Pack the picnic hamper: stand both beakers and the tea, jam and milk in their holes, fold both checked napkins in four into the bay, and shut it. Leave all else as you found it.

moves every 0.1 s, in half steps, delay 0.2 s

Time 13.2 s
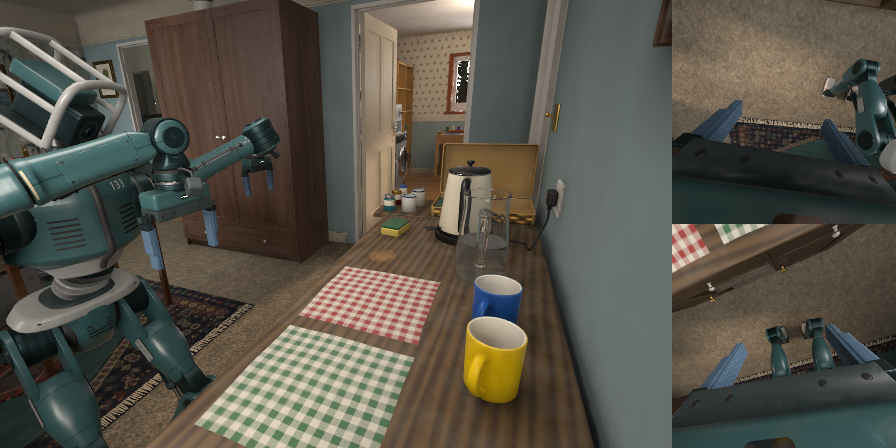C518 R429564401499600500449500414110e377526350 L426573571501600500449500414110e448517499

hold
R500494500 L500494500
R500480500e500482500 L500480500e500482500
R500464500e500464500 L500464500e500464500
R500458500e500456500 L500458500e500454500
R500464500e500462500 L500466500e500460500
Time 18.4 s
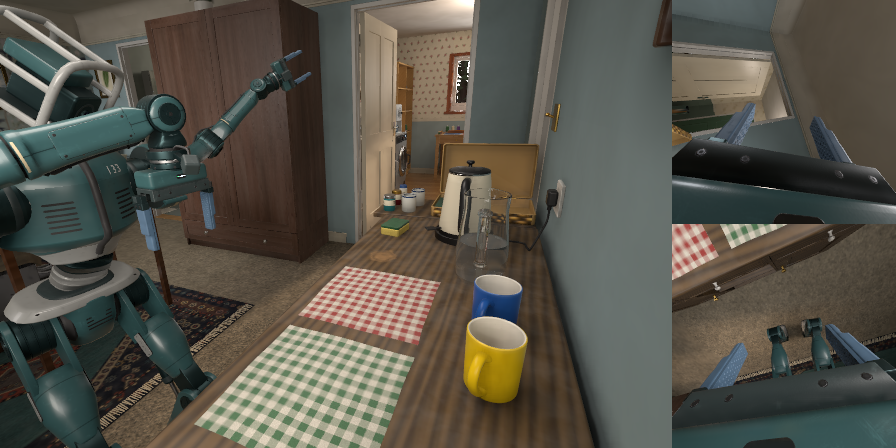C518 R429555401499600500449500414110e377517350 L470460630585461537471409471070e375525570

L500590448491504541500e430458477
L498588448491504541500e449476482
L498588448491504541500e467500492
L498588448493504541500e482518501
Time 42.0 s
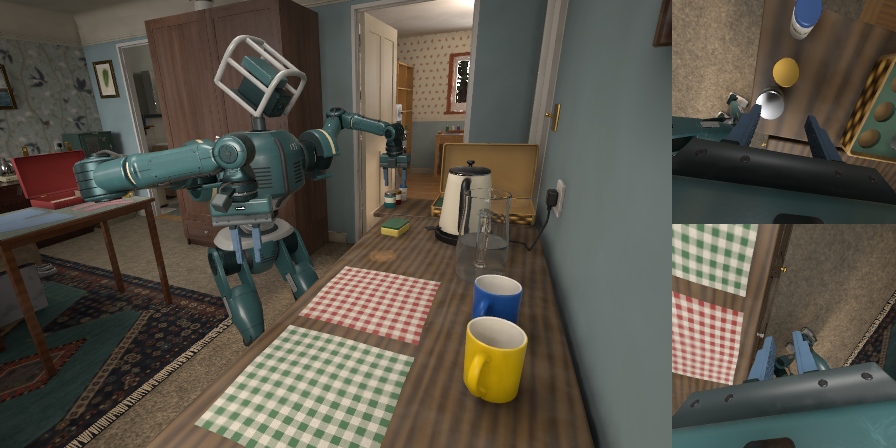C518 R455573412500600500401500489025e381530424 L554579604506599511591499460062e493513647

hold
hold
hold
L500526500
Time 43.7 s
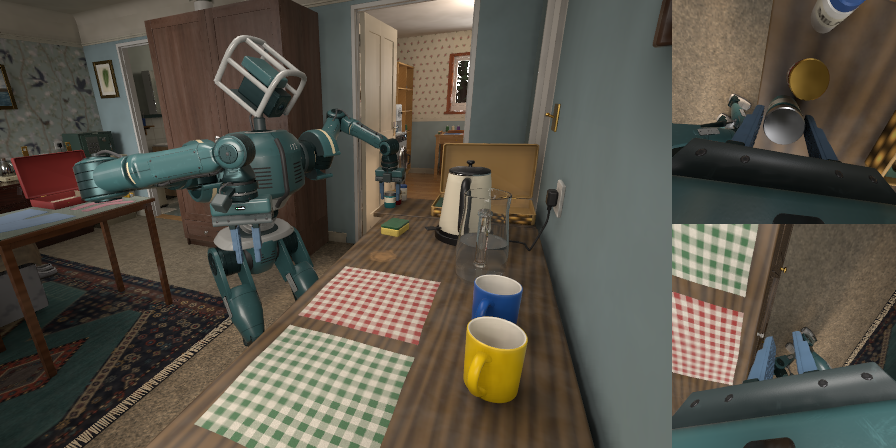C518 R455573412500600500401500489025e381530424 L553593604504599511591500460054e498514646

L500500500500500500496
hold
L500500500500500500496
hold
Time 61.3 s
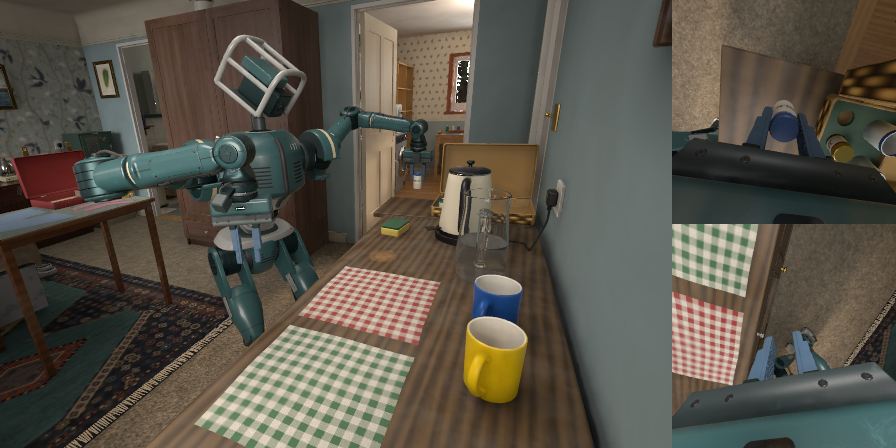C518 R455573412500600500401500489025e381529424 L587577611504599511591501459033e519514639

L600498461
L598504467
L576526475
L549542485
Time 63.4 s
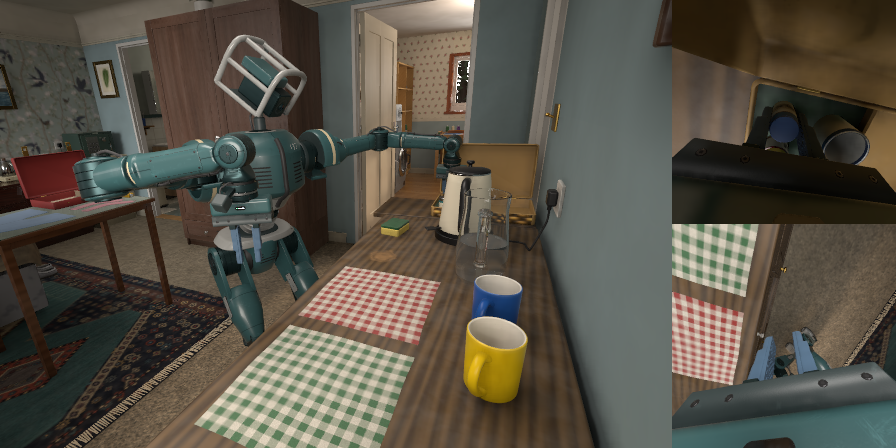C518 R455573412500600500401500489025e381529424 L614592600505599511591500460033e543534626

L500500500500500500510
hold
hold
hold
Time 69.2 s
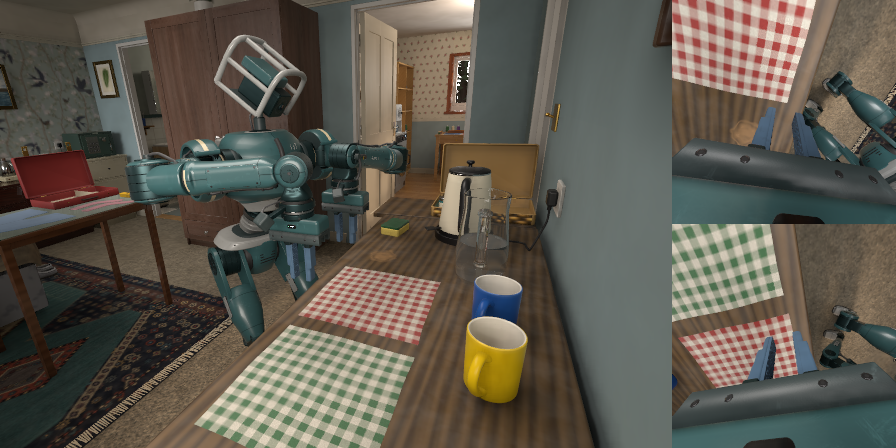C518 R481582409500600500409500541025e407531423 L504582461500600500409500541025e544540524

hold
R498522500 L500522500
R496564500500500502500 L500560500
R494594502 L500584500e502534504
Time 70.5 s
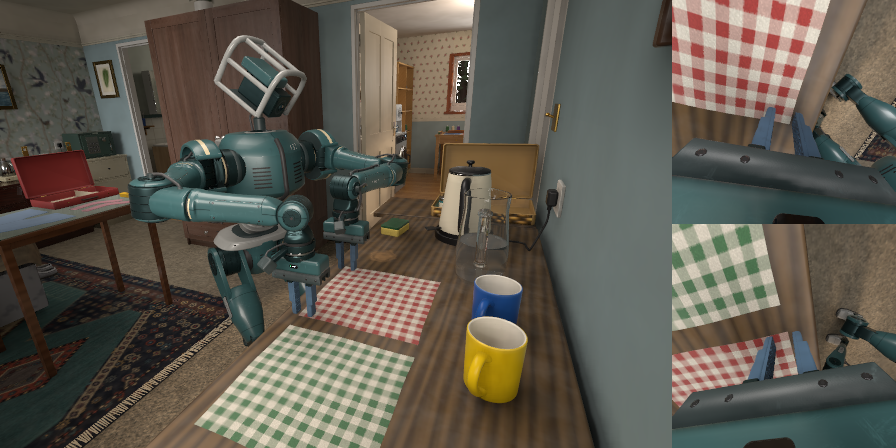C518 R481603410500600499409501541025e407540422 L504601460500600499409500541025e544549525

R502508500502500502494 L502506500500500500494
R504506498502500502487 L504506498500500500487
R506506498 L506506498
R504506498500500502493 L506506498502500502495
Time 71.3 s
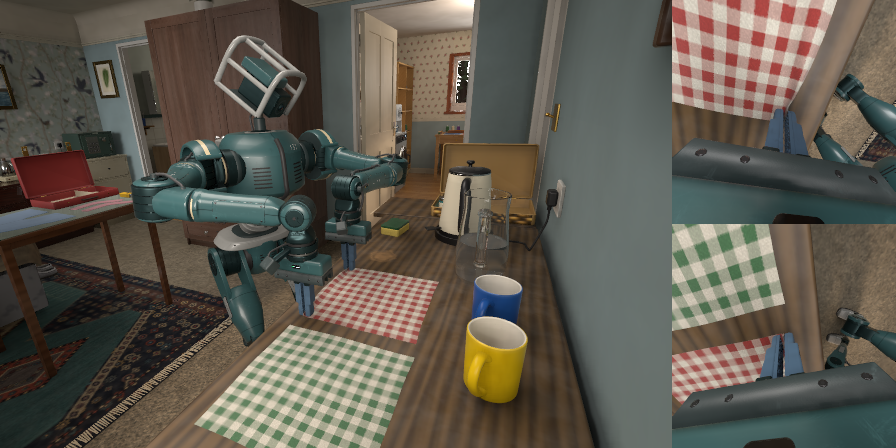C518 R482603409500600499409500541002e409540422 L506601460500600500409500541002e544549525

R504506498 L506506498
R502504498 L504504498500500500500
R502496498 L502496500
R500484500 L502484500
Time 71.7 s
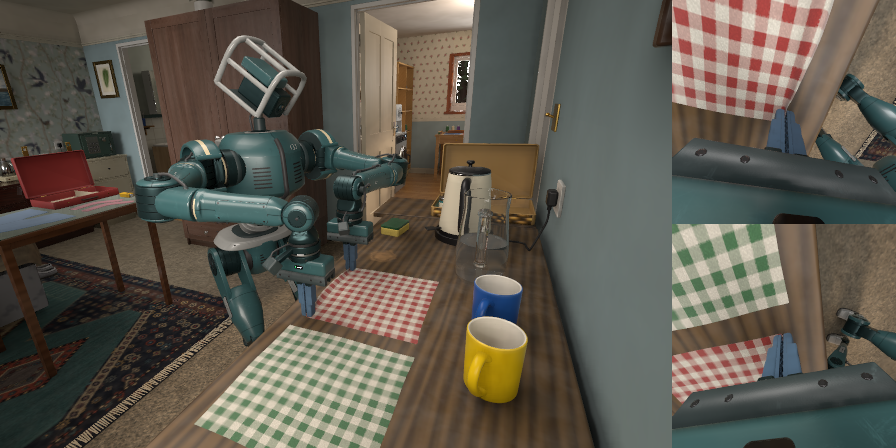C518 R483603408500600499409500541002e410540422 L507601459500600500409500541002e544549525

R494460502e494478498 L496460502
R488440505e486466501 L488440505
R484430507 L482430507
R483430509 L483430509
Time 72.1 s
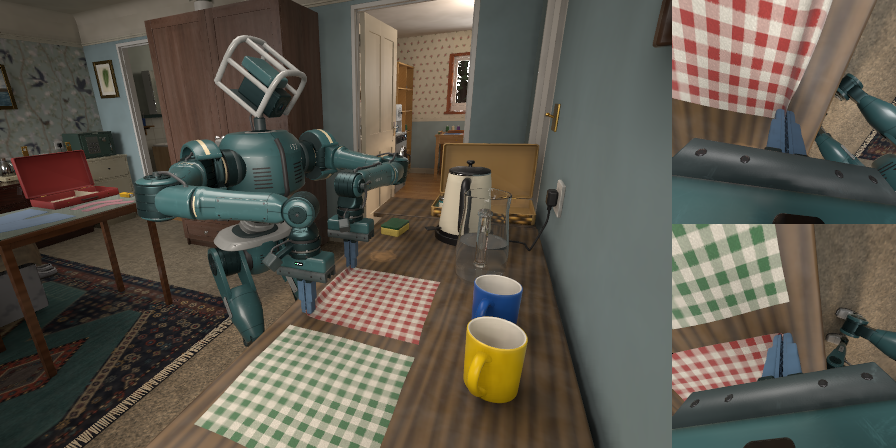C518 R483597409500600500409500541002e408536422 L507595459500600500409500541002e544544525

R483420509 L484420507
R481424509 L482424507
R483426509 L482426507e494448496
R484430507 L482430507e492434499
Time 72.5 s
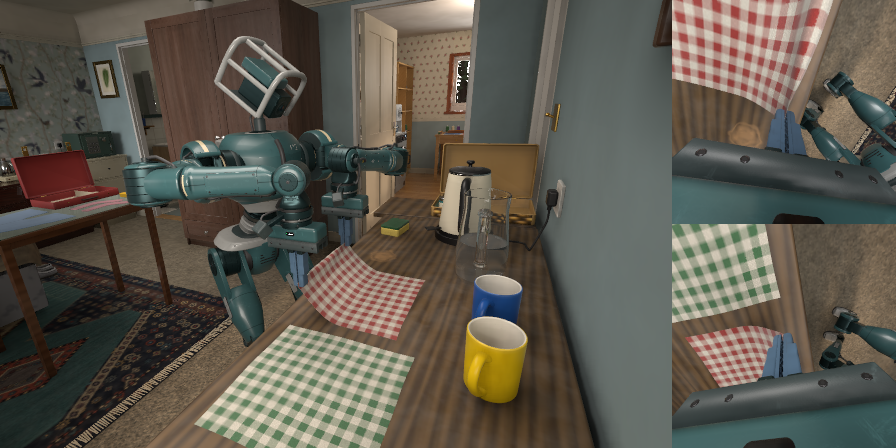C518 R479582410500600499409500541002e404530423 L503580461500600500409500541002e543538523

R488456505 L488456505e494452500
R494486500 L496486500
hold
R502500500
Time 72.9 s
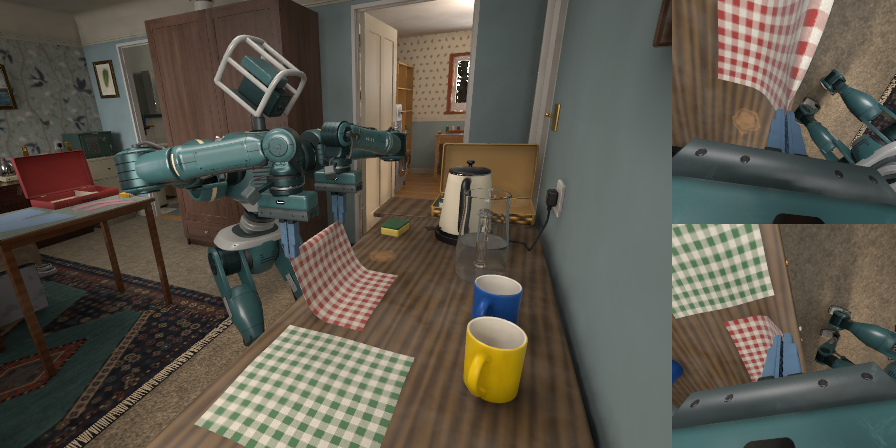C518 R476570412500600499409500541002e403526423 L500568463500600500409500541002e542529523

L500500502
hold
L500500500
hold
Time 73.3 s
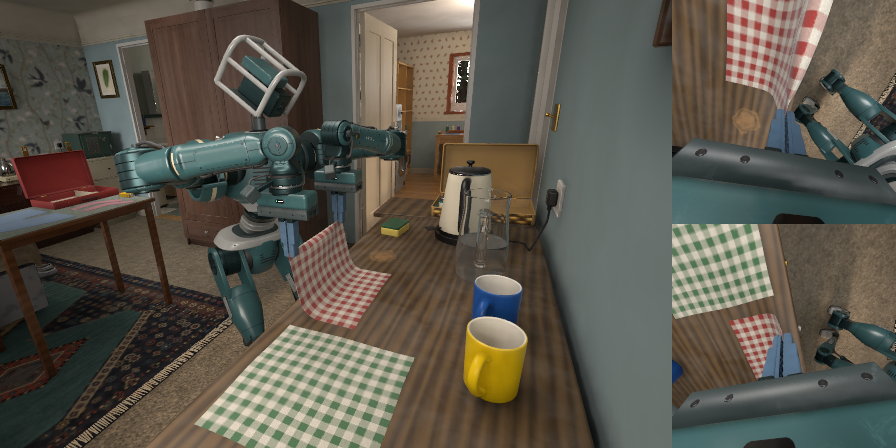C518 R476570412500600500409500541002e403526423 L500569462500600500409500541002e542529523

hold
R529520486 L529518486
R560538474 L558538472
R574552469 L574554467
R570554469 L570556469
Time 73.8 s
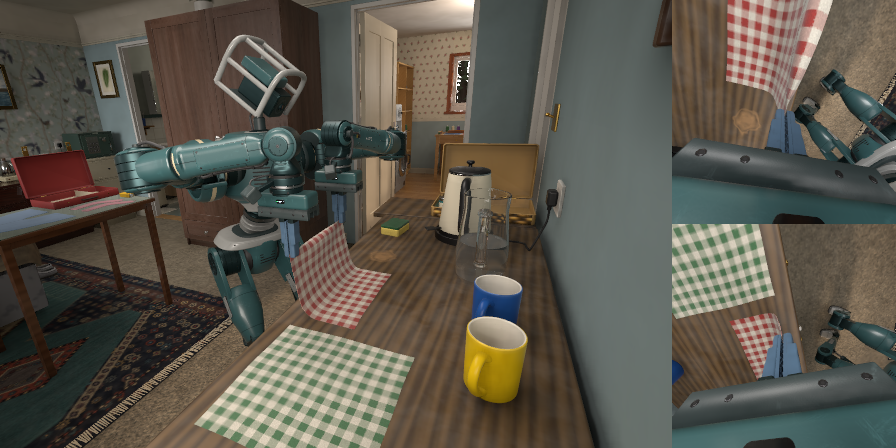C518 R480572410500600500409500541002e409527424 L504571461500600500409500541002e543531524

R562560472 L560560472
R558566472 L556566474
R550570476 L549568479
R543568481 L541566481
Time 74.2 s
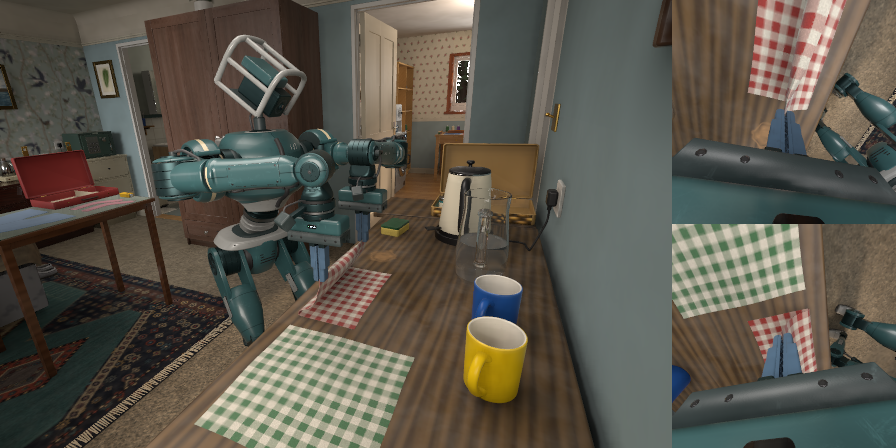C518 R494584404499600500409499541002e424533426 L518583454500600501409500541002e544538524

R533560486 L531560486e498522498
R523552488 L521550490
R512532493 L512528495
R504510498500500498523 L504510498500500500523
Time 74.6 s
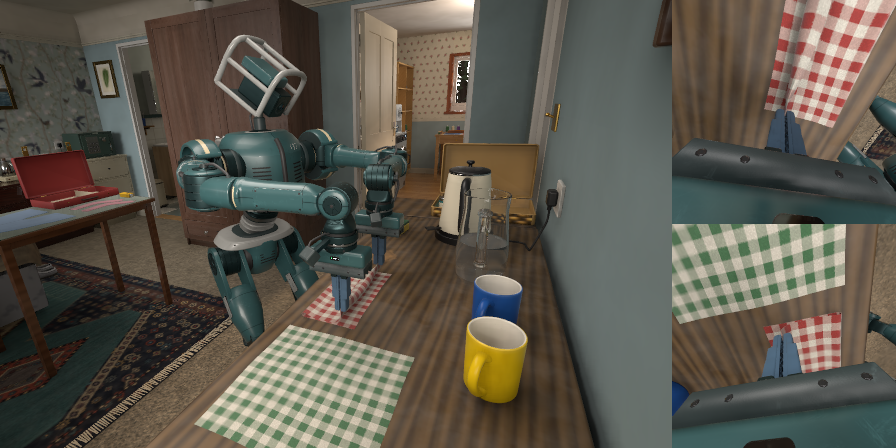C518 R502598400499600500409499541002e434540430 L526596450500600500409500541002e543543524

hold
R500498500500500500500
R500500500
hold
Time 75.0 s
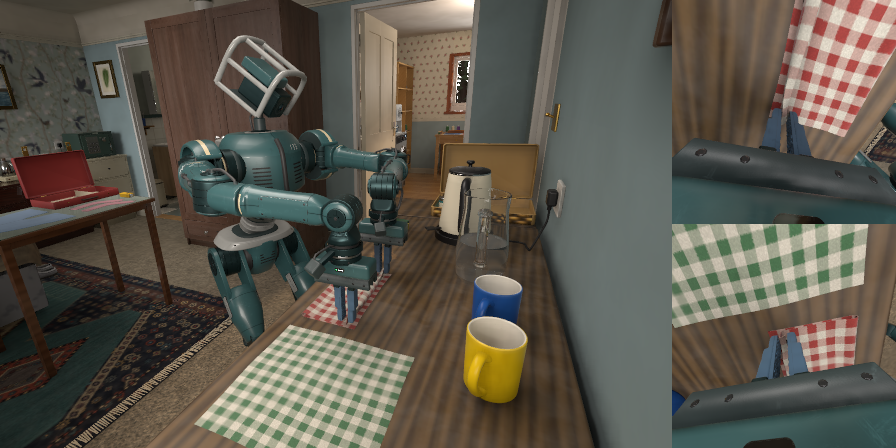C518 R503600400500600500409500541020e435540431 L527599450500600500409500541019e543544523

hold
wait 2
R500494500 L500492500
R500464500 L500462500
R500434500500502500500 L500434504500498500503
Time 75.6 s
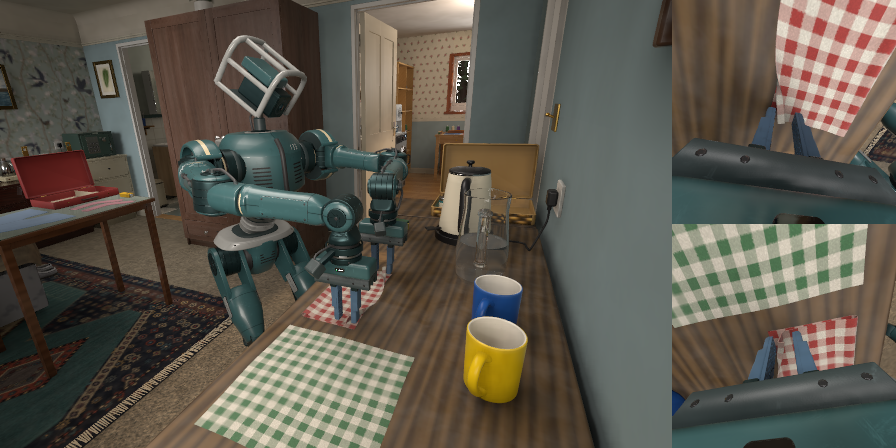C518 R503600400500600500409500541025e435540431 L527599450500600500409500541025e543544523

R498436502500514500500 L501438512498486498500
R496462502500526500500 L502460522496474498500
R494484502500534500500 L504480528494464496500
R494492502500538500500 L504488532492462497500
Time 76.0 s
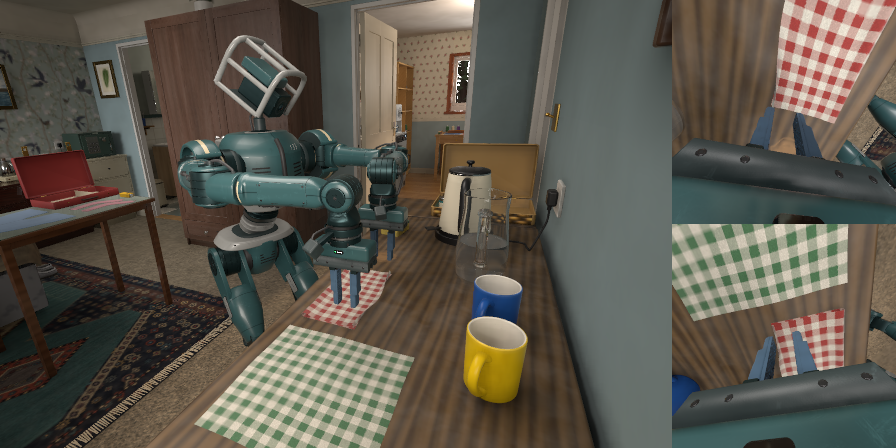C518 R503589400500600500412500547025e434535431 L527588452501600499406501535028e545539526

R494494502502540500500 L502492532492460499500e524490534
R494494502502540500500 L502492532492460499500
R494494500500540498500 L504492532494460496500
R494494500500540498500 L504492534494460496500
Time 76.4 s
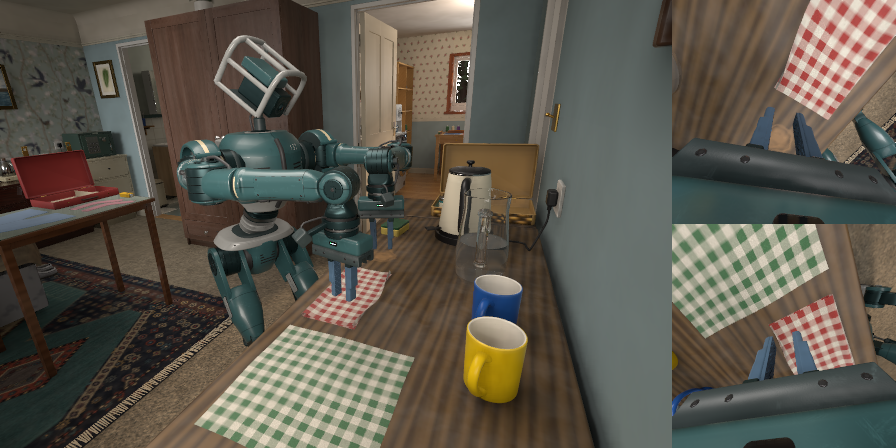C518 R502588400500600500428499569025e433534430 L527585458503600494400504508028e550537533

R494494500500540500500 L504490534494460498500
R494496502500540500500 L502490534494462498500
R494496502500540500500 L504492534494462498500
R492496503500538500500 L504492532492460497500
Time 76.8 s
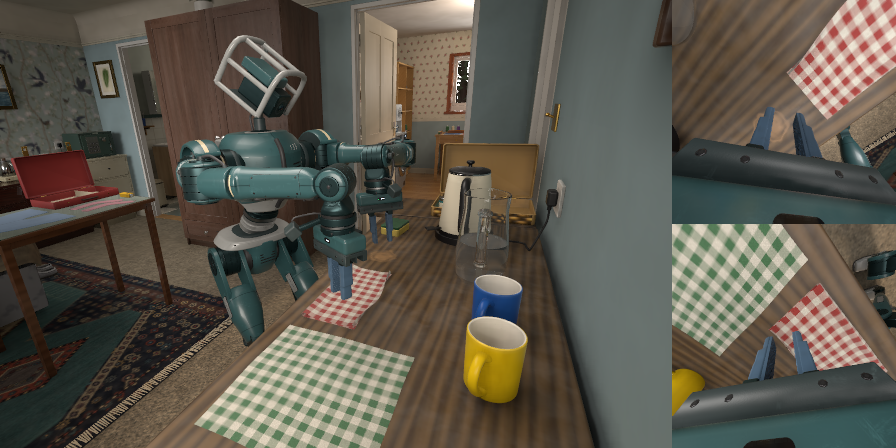C518 R500586400500600500451500587025e431533429 L528583465508599490402506479028e554537540

R492494503500538500500 L504492532492460497500
R494494502500540500500 L502490534494460496500
R494494502500540500500 L504490534494460498500
R494494502500540500500 L504490534494460498500
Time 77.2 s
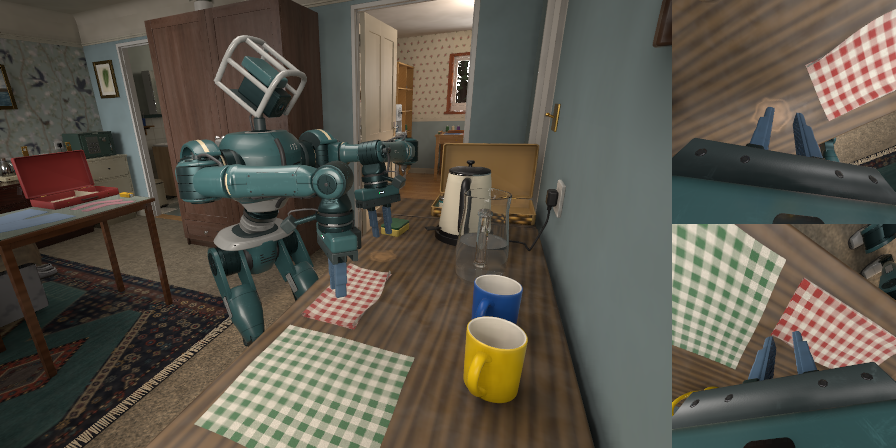C518 R499585401500600500478500597025e429533428 L529581472513598488412506452028e557536546

R494494500500538498500 L504492534494462498500e508492524
R494494500502538498500 L504492534492462497500e506488522
R494494500502540500500 L505492536492460497500
R494496502500540500500 L505492536494460496500
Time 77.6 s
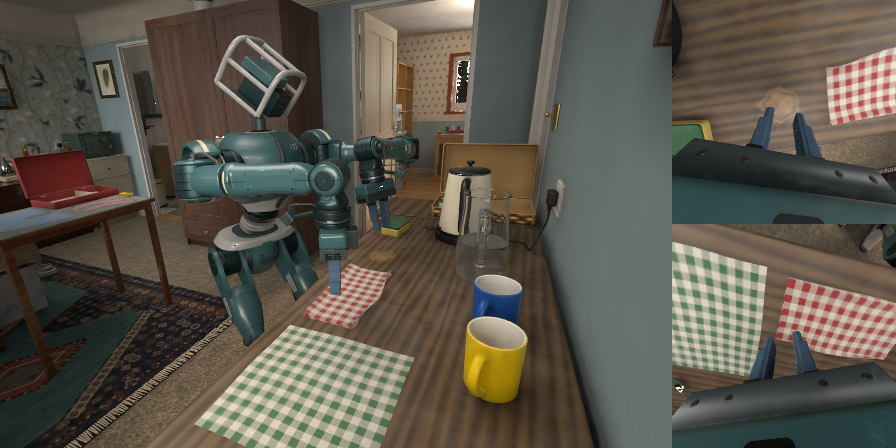C518 R498584401500600499506501600025e427532427 L530579479518597487430504429028e559535551

R494496504500540500500 L504490534494460498500
R494496502500536500500 L502490532494464498500
R496496500500524500500 L501494520496476498500
L501498508
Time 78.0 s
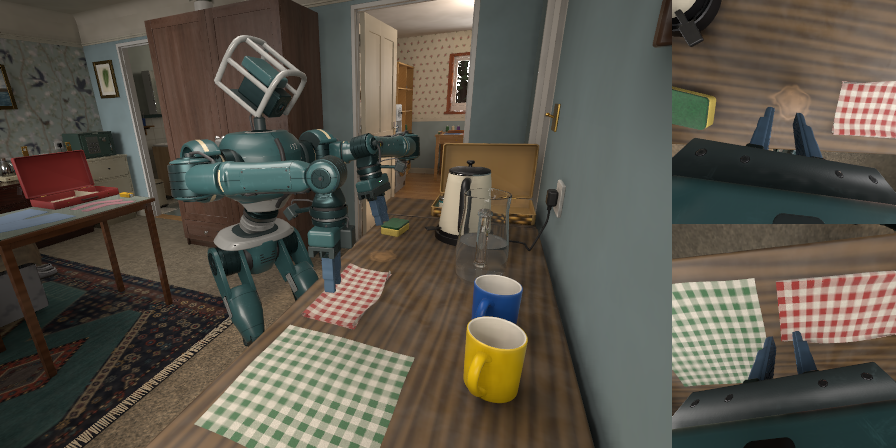C518 R496583402500600500535500594025e425531427 L531577486524596488453501412028e560534555

hold
hold
R496540502e492510497
R492580505502498500500
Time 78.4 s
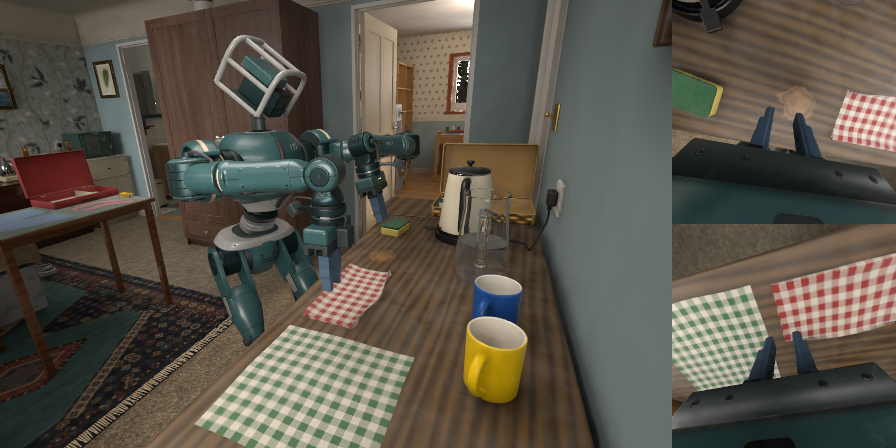C518 R496583402500600500541500591025e425531427 L531577488525596489459500409028e560534556

R492596503
R496580502
R498554502
R500532500
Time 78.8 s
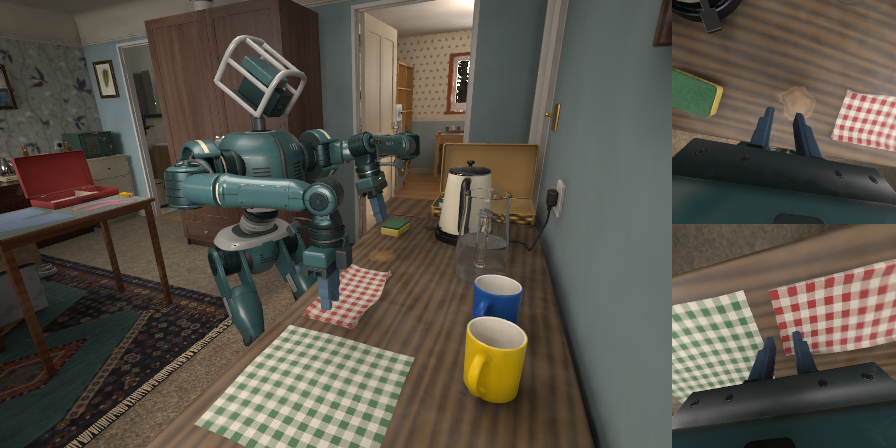C518 R495597402500600501540499591025e424538426 L531577488525596489459500409028e560534556

R500514498
hold
hold
R500506502500500500494
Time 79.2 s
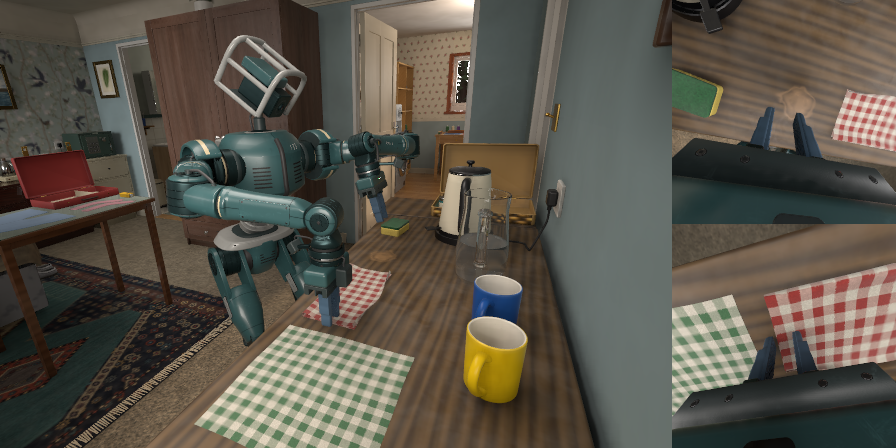C518 R495603403500600501540499592025e424540426 L531577488525596489459500409028e560534556

R502506504500500500488
R504506506
R502506506498500502493
R502506506
R502506506498500500495
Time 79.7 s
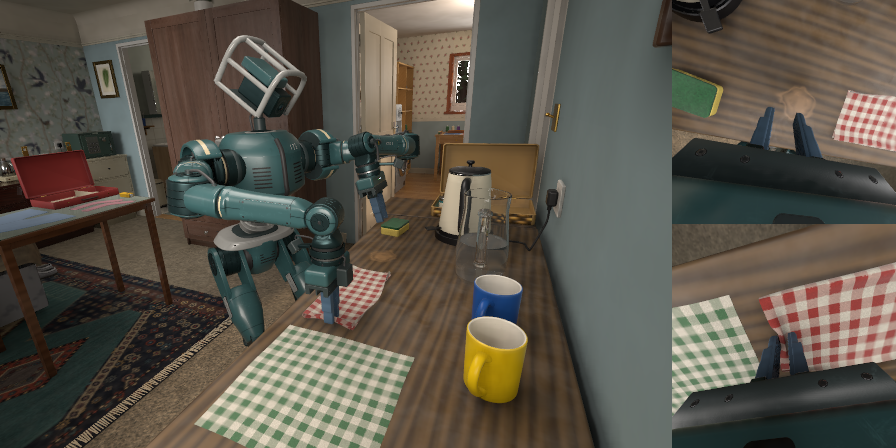C518 R495603404501600501540499591009e424540426 L531577488525596489459500409028e560534556

R503506508500500500500
R503506508
hold
R502504504
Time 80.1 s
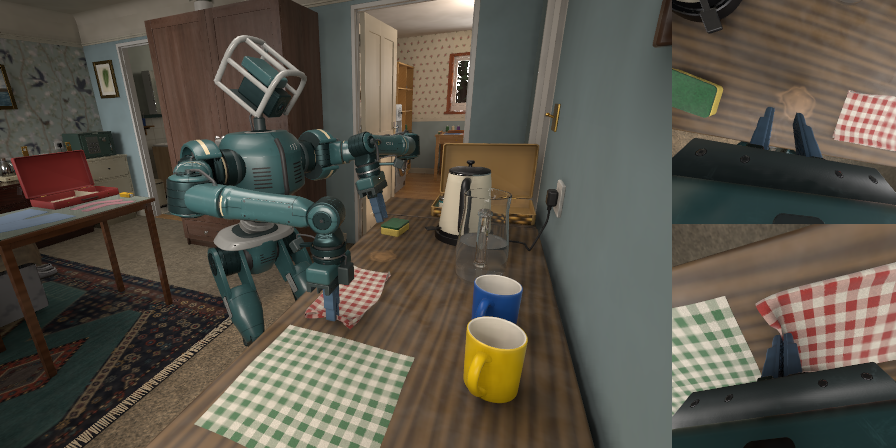C518 R496603405500600500540500591003e424540426 L531577488525596489459500409028e560534556

R502494504
R502482506
R505456516
R508434524
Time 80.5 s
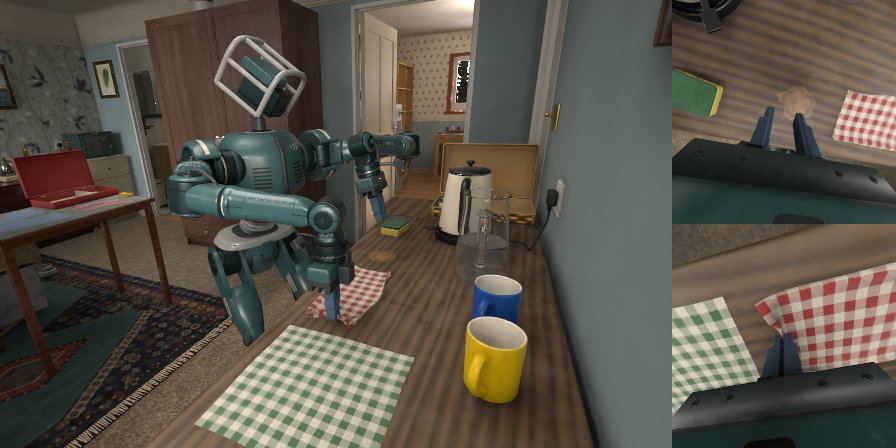C518 R496602405500600500540500592003e424539426 L531577488525596489459500409028e560534556

R512424531
R514424535
R517432543
R522442551
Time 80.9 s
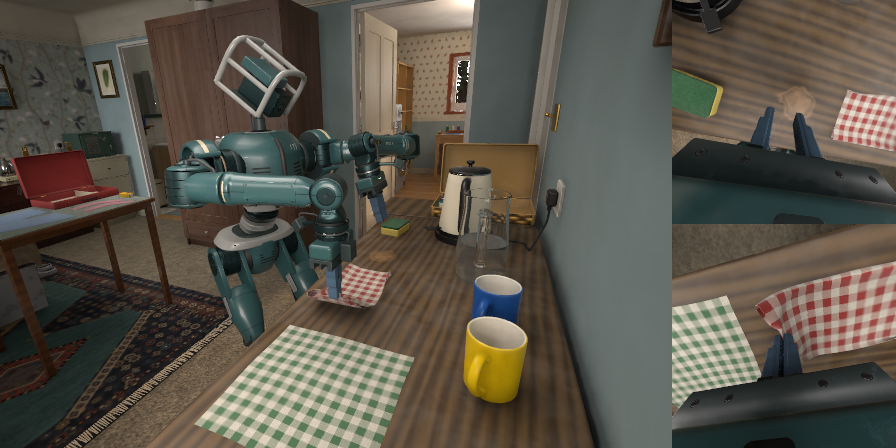C518 R498589410500600500540500591003e425532427 L531577488525596489459500409028e560534556

R526458562
R529472570
R529494572
R531510574
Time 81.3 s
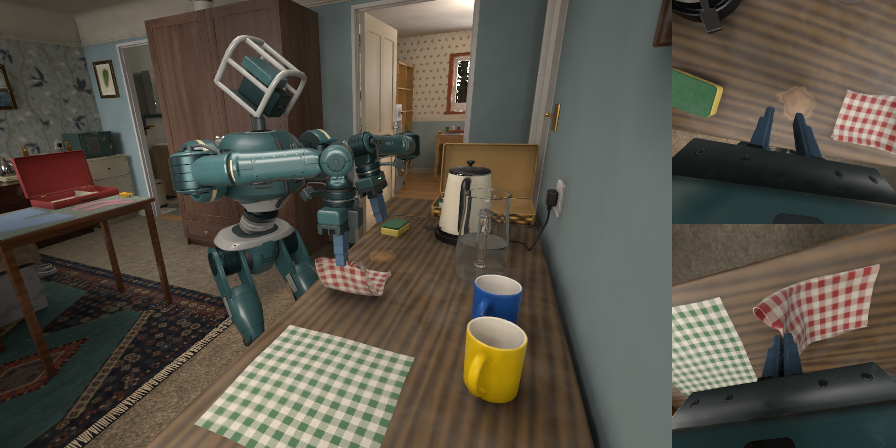C518 R502578420500600500540500592003e427528428 L531577488525596489459500409028e560534556

R531526572
R529536568
R526550562
R524558556
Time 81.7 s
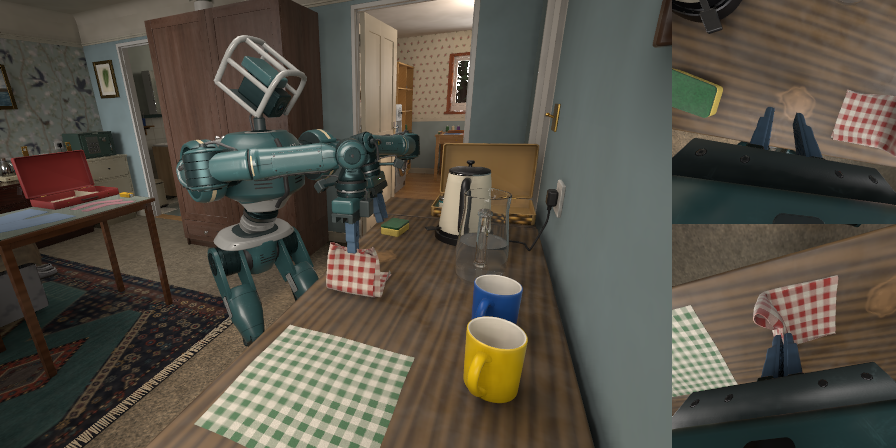C518 R509580437500600500540500592003e435528432 L531577488525596489459500409028e560534556

R521558547
R517556539
R512554527
R507548520
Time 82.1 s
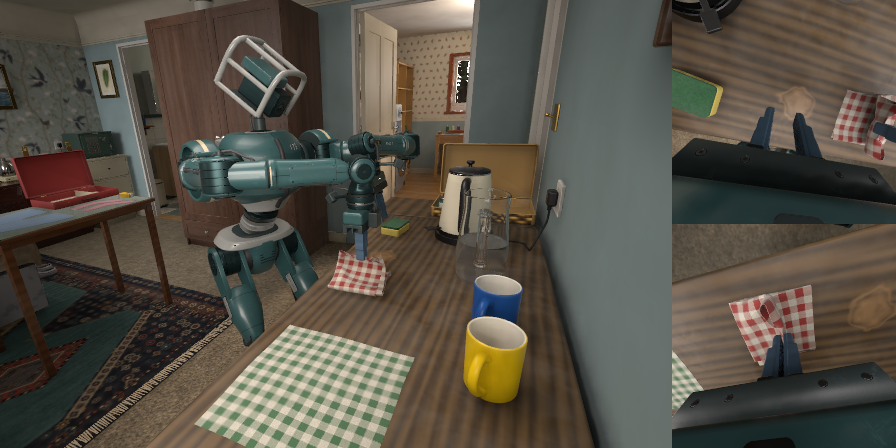C518 R514592448500600500540500591003e441534434 L531577488525596489459500409028e560534556

R505528510
R502510504
hold
hold
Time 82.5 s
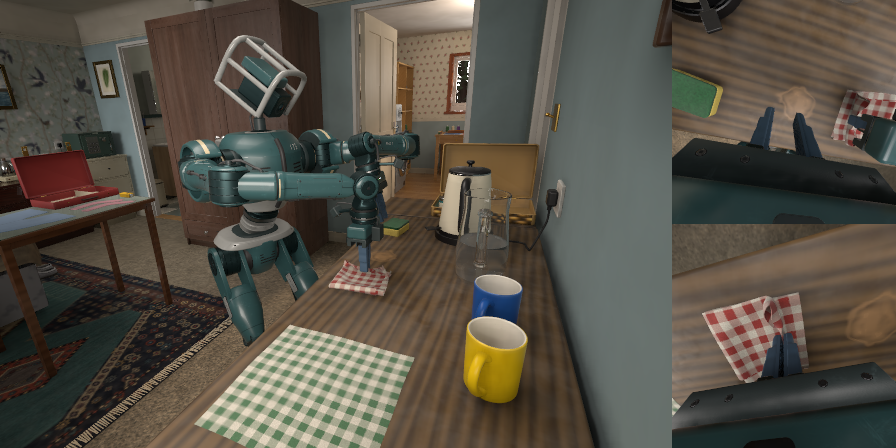C518 R516600452500600500540500592003e442537435 L531577488525596489459500409028e560534556

R500500500500500500522
hold
hold
hold
hold
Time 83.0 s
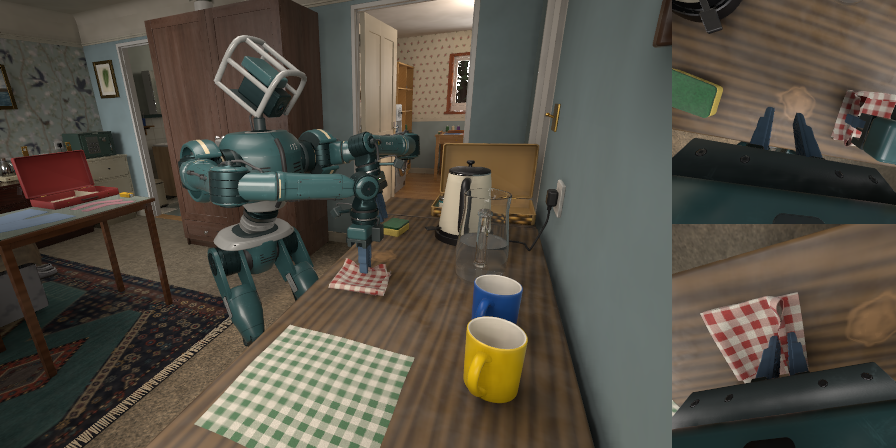C518 R516600452500600500540500591021e442537435 L531577488525596489459500409028e560534556

hold
R500498500
hold
R498476500
R496436498e496458500
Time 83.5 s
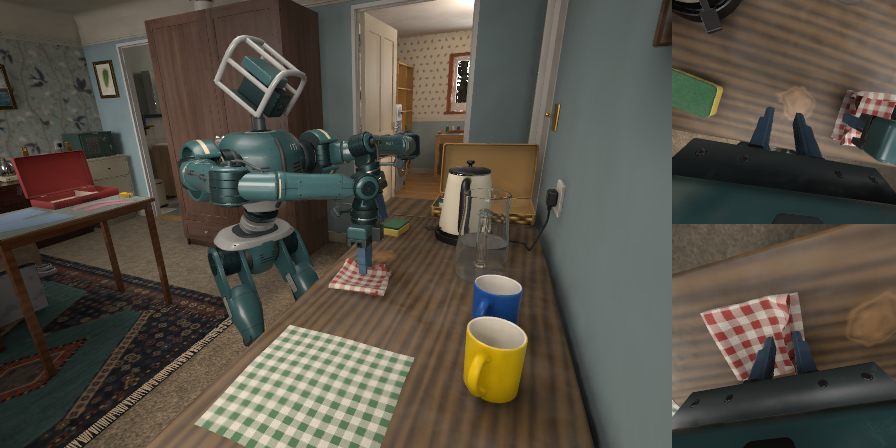C518 R516599452500600500540500591025e442537435 L531577488525596489459500409028e560534556

R485416485500494500500e483454493
R468432466500486500500e461466481
R448462443500478500500 L492502478
R433480429500472500500 L480504443
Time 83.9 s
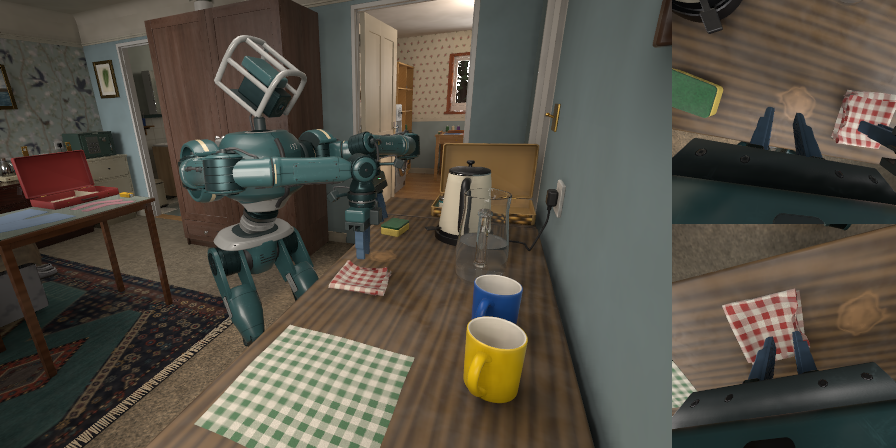C518 R512586448500600500536500593025e438530433 L531577488525596489459500409028e560534556

R424488421500470502500 L468506416
R422492419500468502500 L464506408e464494412
R424492421500468500500 L464506408e458494415
R422492421500468500500 L466506408e452498417
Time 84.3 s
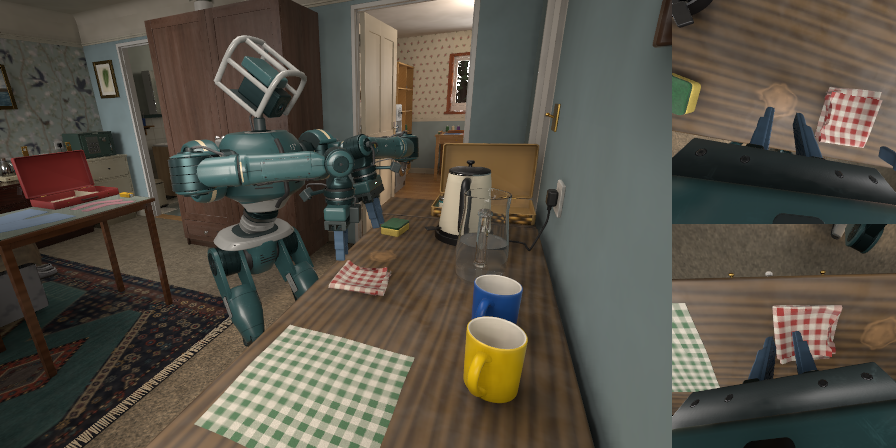C518 R498583433500600500515500599025e422529426 L525578473525596489459500409028e554534541

R422492419500468502500 L463508406e449498423
R424492419500468502500 L465506406
R424492419498468500500 L466504408
R422492419498468500500 L464506408
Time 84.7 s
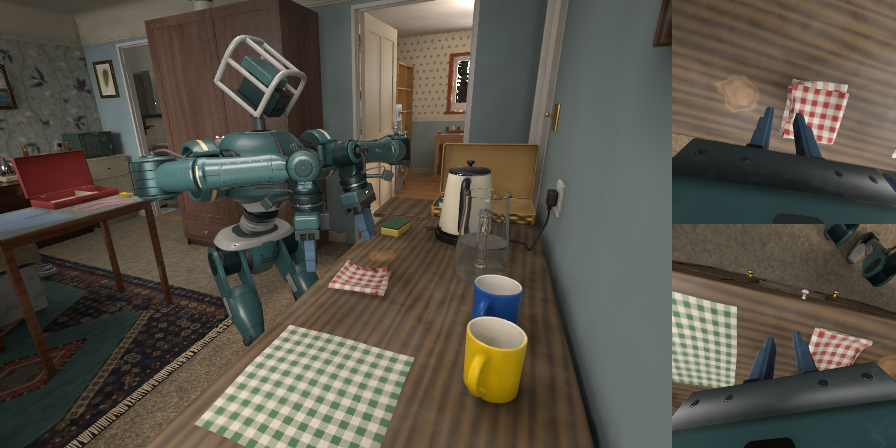C518 R481581416500600501492499600025e406530423 L518579454525596489459501409028e543533524

R422492421500468502500 L464506408
R424492421500468502500 L465506406
R442494438500476500500 L473506428
R470496468498488500500 L485504463
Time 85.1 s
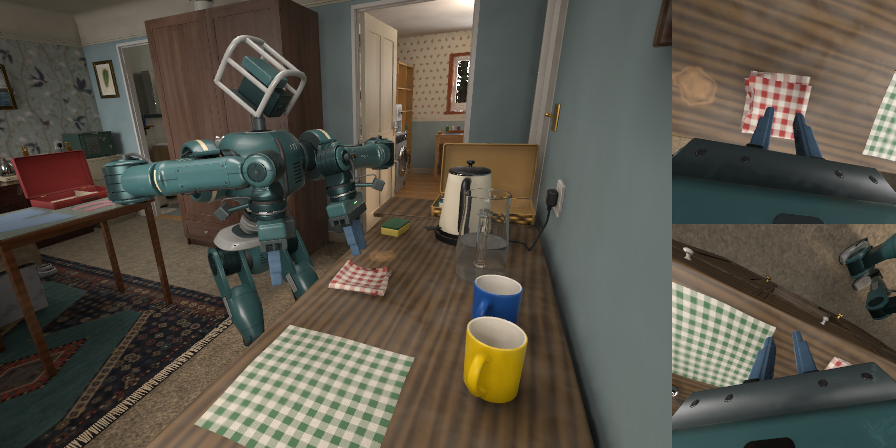C518 R465579399500600500470500595025e394531422 L510581435525596490460501409028e527534510

hold
hold
hold
L496538498
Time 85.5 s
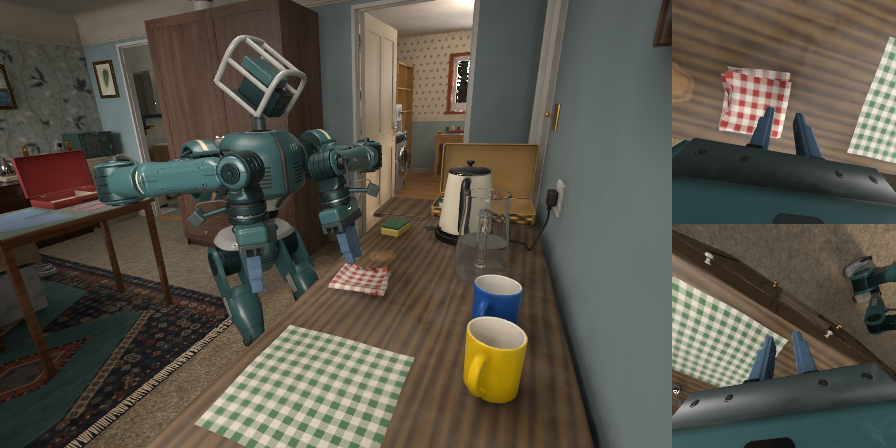C518 R462579396500600500464500593025e391531423 L508581431525596489459500409028e522534507

R500500500 L494576498e502534502
Re502496500 L494590500
L498574500
L498550500
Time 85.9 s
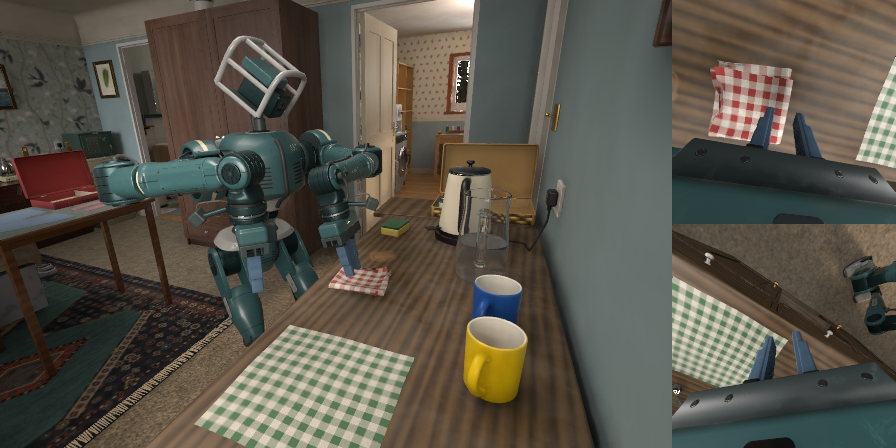C518 R461579395500600500465500593025e392531423 L508593431525596489459500409028e522540506

L500530500
L500512500
hold
hold
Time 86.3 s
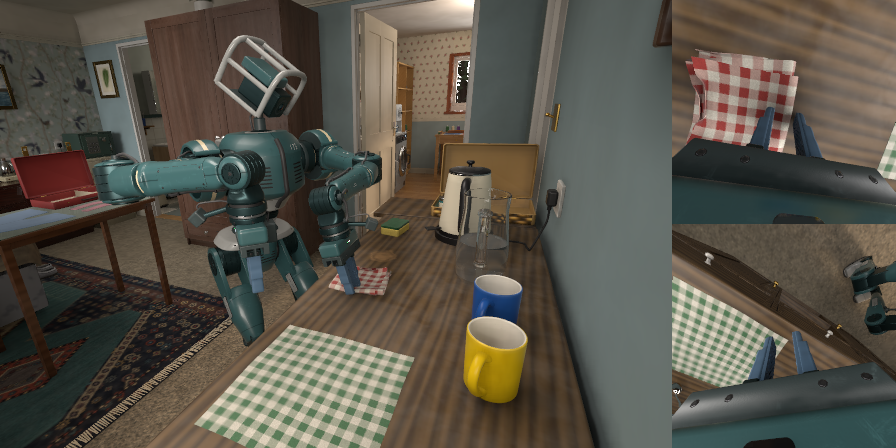C518 R461579396500600500465500594025e391531423 L507600431525596489459500409028e522543506

L502504502500502502493
L502504506500502502486
L503504508
L505504508500498500493
L505504510
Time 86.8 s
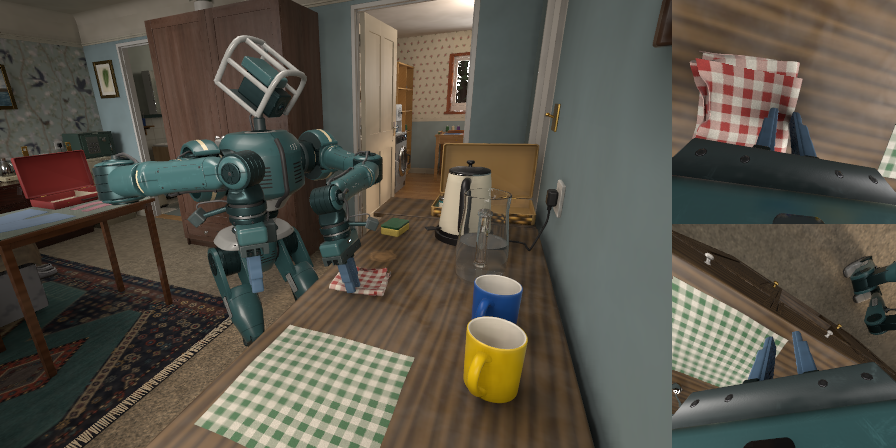C518 R461579396500600500465500594025e391531423 L508600431525596488458500409014e523543507

L505504510500500500500
L505504510500500500495
L505504508
L504504506
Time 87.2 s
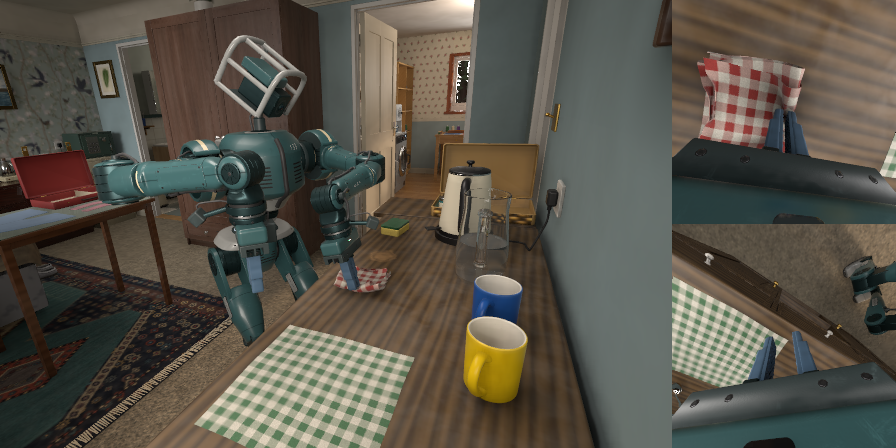C518 R461579395500600500465500594025e391531423 L508600433525596488459499409002e525544508

hold
hold
hold
L502492502
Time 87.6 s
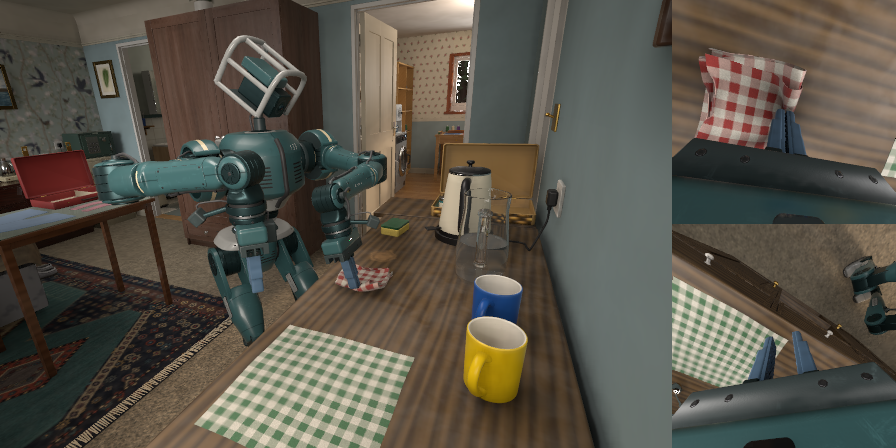C518 R461579395500600500465500594025e391531423 L508600434525596488459499409001e526544509

L504476502
L507452508
L507434518
L510426525
L512424527
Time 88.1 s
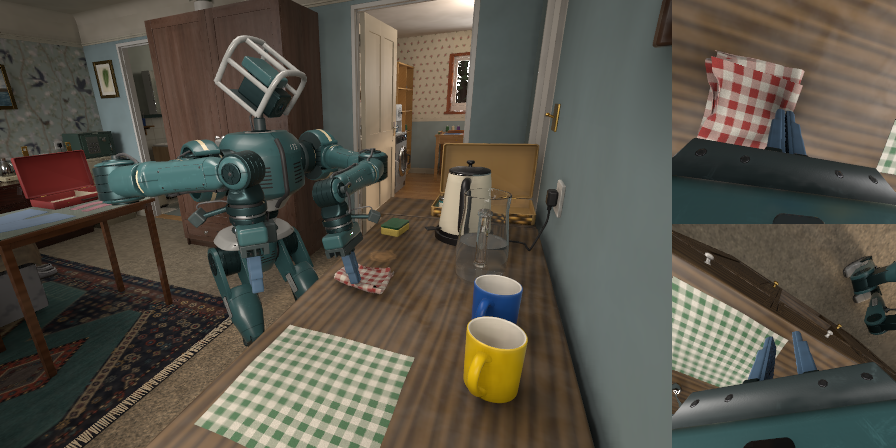C518 R461579395500600500465500594025e391531423 L509593435525596488459499409001e528539510

L514422527e521454521
L514420527
L514418531
L514416535
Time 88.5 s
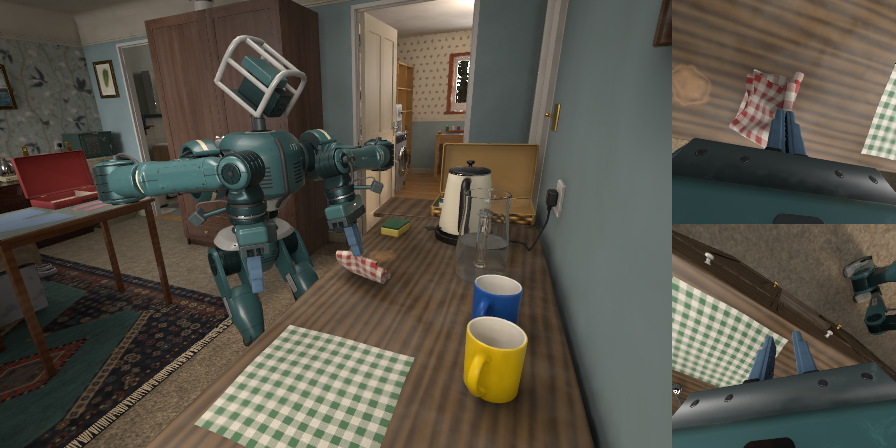C518 R461579395500600500465500594025e391531423 L512577440525596488459499409001e533531514

L517414537e518452529
L516418535e514440533
L510448523e506452522
L503482510
